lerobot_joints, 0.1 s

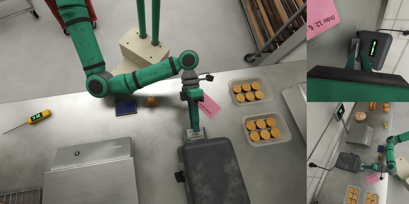R joints -46 51 -73 105 -9 -103 162, 193 715 959, 61 61 -50, 35 36 87, 19. Camera 395 646 1617, -28 -20 -94, -58 81 0
{"j1.pos": -45.9, "j2.pos": 51.0, "j3.pos": -73.4, "j4.pos": 104.5, "j5.pos": -9.0, "j6.pos": -102.6, "j7.pos": 161.6, "grip.pos": 14}

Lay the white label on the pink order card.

{"j1.pos": -45.9, "j2.pos": 51.0, "j3.pos": -73.4, "j4.pos": 104.5, "j5.pos": -9.0, "j6.pos": -102.6, "j7.pos": 161.6, "grip.pos": 0}
